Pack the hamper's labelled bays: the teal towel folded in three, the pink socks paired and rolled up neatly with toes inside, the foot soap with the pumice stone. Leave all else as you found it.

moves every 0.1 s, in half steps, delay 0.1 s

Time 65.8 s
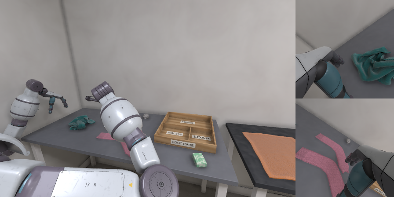C518 R451602433500600499534501594119t521486652i530630654m506630655e503606330 L307605518500600499466499406119t521514652i530370654m506370654e253642447

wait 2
R500502500 L500502500
Re499496494 Le499498494
hold
Re499488490 Le496494491
Re499486487 Le496494488
Re498482485 L500500500e495490485
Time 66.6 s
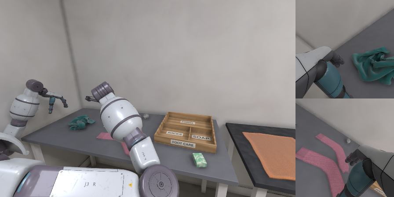C518 R451602433500600499534501594119t521486652i530630654m506630655e502604328 L307605518500600499466500406119t521514652i530370654m506370654e253641445

Re498484485 Le495492482
Re498482485 Le495490482
R500502500e496480483 Le496488481
Re497478482 Le494486480
Re497474479 Le493484477
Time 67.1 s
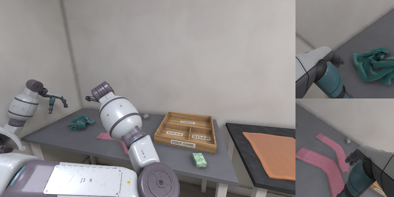C518 R451602433500600499534501594119t521486652i530630654m506630655e502599324 L307605518500600499466499406119t521514652i530370654m506370654e251638441

Re497472479 L500504500e493484477
Re497470479 Le494484475
R500502500e497470479 Le494482475
Re497468479 Le493480474
Re496468481 Le493480474
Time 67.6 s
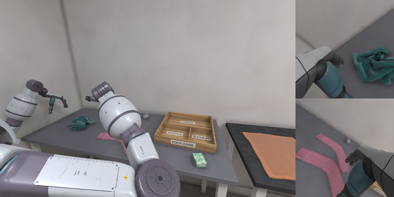C518 R451602433500600499534501594119t521486652i530630654m506630655e501591319 L307605518500600499466499406119t521514652i530370654m506370654e250633434

Re496468481 Le494480475
Re496468481 Le494480475
R500502500e495468482 Le494478475
Re495468482 Le494476475
Re495466482 L500502500e494476472
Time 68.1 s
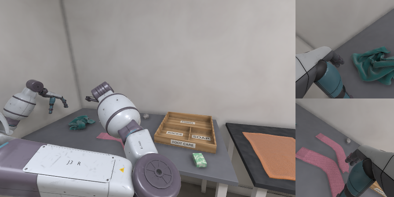C518 R451602433500600499534501594119t521486652i530630654m506630655e500583315 L307606518500600499466499406119t521514652i530370654m506370654e248628428

Re495466482 Le494474472
Re493466484 Le494474472
Re495466485 Le495472473
Re494466487 Le496472472
Re492464486 Le496470472
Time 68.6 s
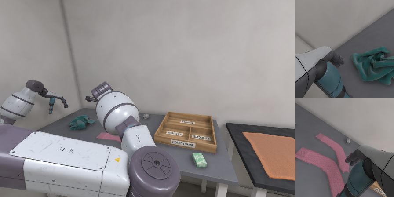C518 R451602433500600499534501594119t521486652i530630654m506630655e498574311 L307606518500600499466499406119t521514652i530370654m506370654e247621421

Re492464486 Le496468472
Re491464487 Le496468472
Re491466487 Le499468471
Re490464489 Le499466471
R500500500e489464488 Le499464471
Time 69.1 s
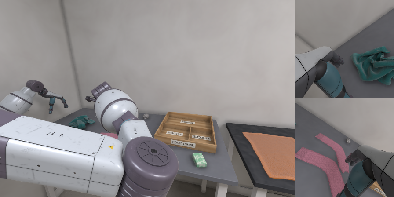C518 R451602433500600499534501594119t521486652i530630654m506630655e496564307 L307606518500600499466499406119t521514652i530370654m506370654e246612414

Re489464488 Le499462471
Re486466489 Le501460472
R500498500e488470490 L498500499e502464475
Re490476494 L498498499e500470481
Re492482495 L501500498e502478485
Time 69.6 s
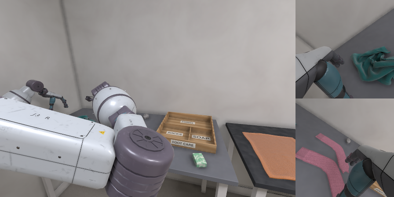C518 R451602433500600499534501594119t521486652i530630654m506630655e493556305 L307606518500600499466499406119t521514652i530370654m506370654e246602407

Re493484496 Le502480489
R502494501e493486496 L502494501e503482492
Re495488497 L500496500e501484494
R500496500 Le500488496
L499494502
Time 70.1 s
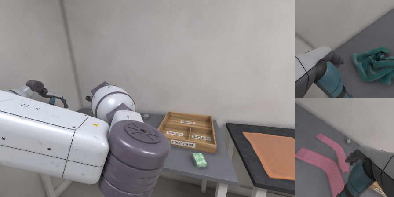C518 R451602433500600499534501594119t521486652i530630654m506630655e491553304 L307606518500600499466499406119t521514652i530370654m506370654e247598405

hold
hold
hold
hold
hold
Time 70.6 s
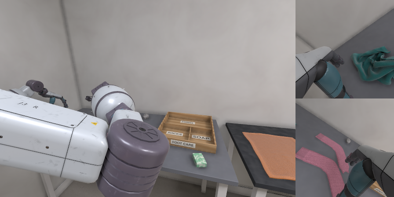C518 R451602433500600499534501594119t521486652i530630654m506630655e491553304 L307605518500600499466499406119t521514652i530370654m506370654e247598405

hold
B504498501
B514492502
B528484504
L508504505 B540478505
B549473506
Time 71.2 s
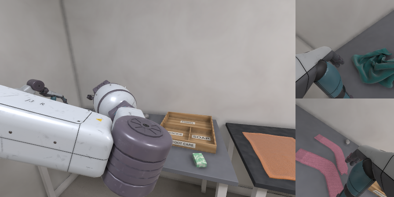C518 R455600439500600500533500594119t521486652i530630654m506630655e500553313 L310604523501600500467500406119t521514652i530370654m506370654e254598411

B553470507
B554470507
B550472507
L497496498 B544476506
B534482505
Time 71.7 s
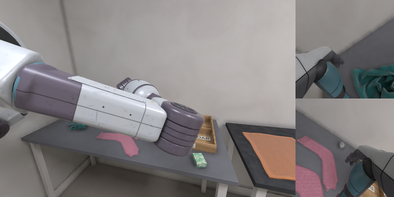C518 R477602464500600499531501595119t521486652i530630654m506630655e523553337 L330606544500600499469499405119t521514652i530370654m506370654e275598430

B521489503
hold
hold
hold
hold
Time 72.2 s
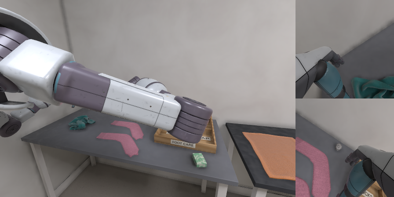C518 R481602470500600499530501595119t521486652i530630654m506630655e527553342 L334605549500600499470499405119t521514652i530370654m506370654e279598433

hold
hold
hold
hold
hold
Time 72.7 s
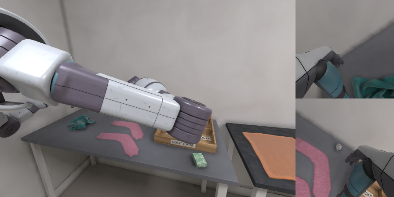C518 R482602470500600499530501595119t521486652i530630654m506630655e527553342 L334605549500600499470499405119t521514652i530370654m506370654e279598433

hold
hold
hold
R494500501501500503500
R482502503502502508500
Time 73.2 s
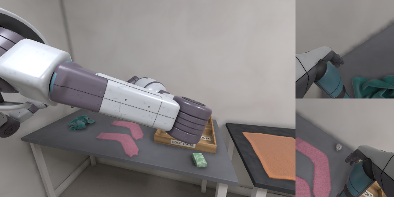C518 R481602470499600499531501595119t521486652i530630654m506630655e527553342 L334605549500600499470499405119t521514652i530370654m506370654e279598433

R471504505502504515500
R460504508502504523500e498504503
R451504510504506528500e498504503
R439502511505508534500e497508505
R427500511503508540500e494512506
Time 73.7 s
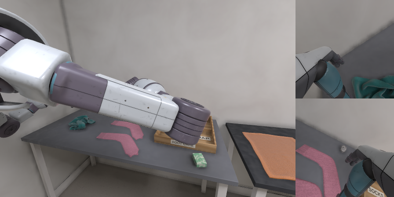C518 R471603472481598502534504594119t521486652i530630654m506630655e526555343 L334605549500600499470499405119t521514652i530370654m506370654e279598433

R419494513503510549500e494514506
R413488514501514555500e492514505
R409488514500516561500e491520506
R404474513496518566500e490520508
R404468513493522571500e489522507
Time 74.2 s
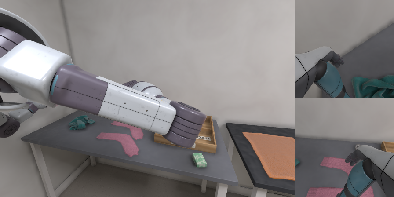C518 R447599476439579508539521590119t521486652i530630654m506630655e524559346 L334605549500600500470500405119t521514652i530370654m506370654e279598433

R407454517492524577500e487522509
R411446518486526583500e486524508
R419440520481526587500e485526509
R430430525478528592500e485526509
R444430526471530595500e483528508
